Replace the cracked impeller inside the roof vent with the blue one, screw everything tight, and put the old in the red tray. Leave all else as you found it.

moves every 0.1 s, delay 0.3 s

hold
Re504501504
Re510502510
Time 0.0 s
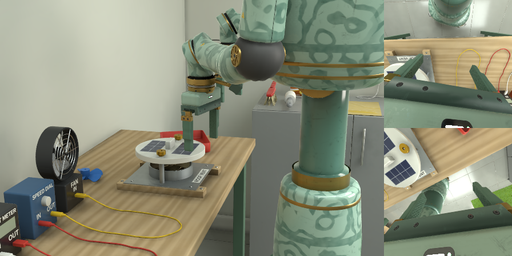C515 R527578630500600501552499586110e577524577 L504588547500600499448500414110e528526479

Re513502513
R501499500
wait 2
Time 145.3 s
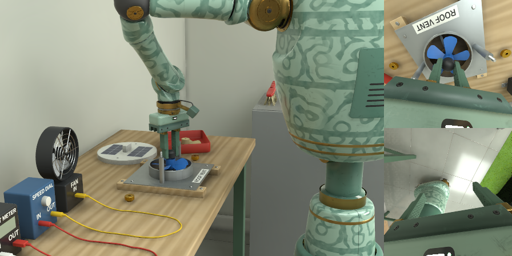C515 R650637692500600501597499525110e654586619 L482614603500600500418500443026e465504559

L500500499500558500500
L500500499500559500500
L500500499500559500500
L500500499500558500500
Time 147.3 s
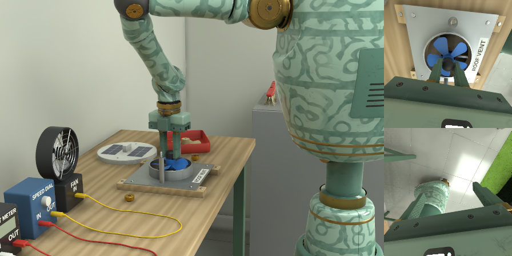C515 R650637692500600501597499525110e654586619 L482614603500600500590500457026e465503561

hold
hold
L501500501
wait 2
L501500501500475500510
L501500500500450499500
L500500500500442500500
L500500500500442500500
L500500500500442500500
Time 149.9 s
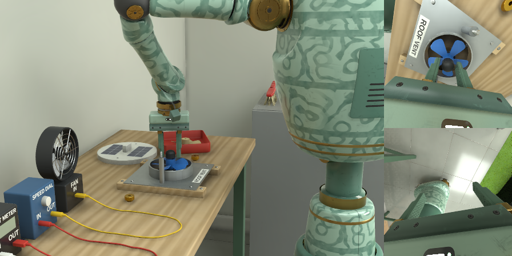C515 R650637692500600501597499525110e654586619 L482615603500600500402500478036e465504559

L501500500500442500500
L501500500500442500500
L500500500500442500500
L500499500500441500500
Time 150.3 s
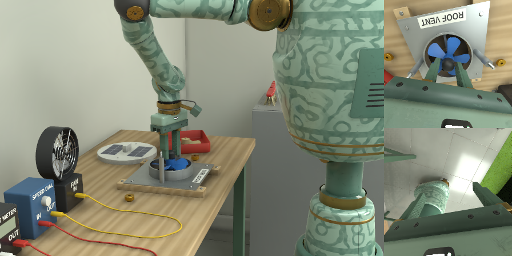C515 R650637692500600501597499525110e654586619 L482614603500600500446500416036e465504559

L500499500500445500500e501503496
L500500500500466500500
L500500500
hold
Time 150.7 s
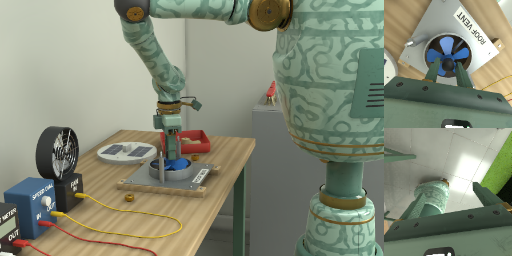C515 R650637692500600501597499525110e654587619 L482614603500600500542500409036e465505558

hold
L500500500500525500464
L500500500500549500500
L500500500500558500500
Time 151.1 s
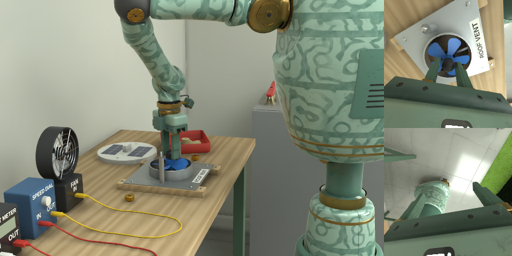C515 R650637692500600501597499525110e654587619 L482614603500600500559500419036e466505558

L500500500500559500500
L500500500501559500500
L500500500501558500500
L500500500500558500500
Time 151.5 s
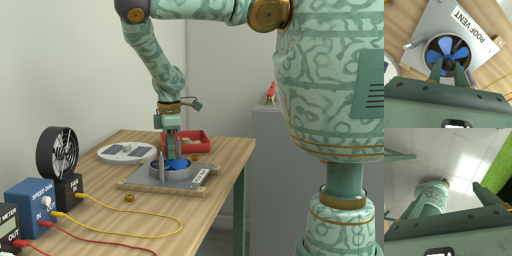C515 R650637692500600501597499525110e654587619 L482615603500600500492500400027e465505558

L500500500500558500500
L500500500501558500500
L500500500500558500500
L500500500500559500500
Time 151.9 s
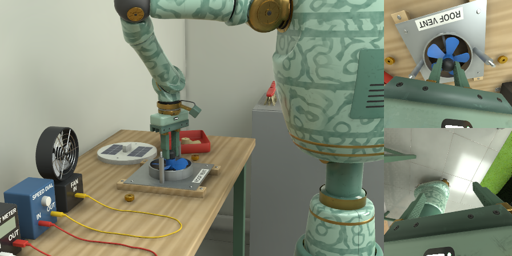C515 R650637692500600501597499525110e654587619 L482615603500600500418500443027e465505559

L501500500501559500500
L501500500500558500500
L501500500500558500500
L501500500500559500500
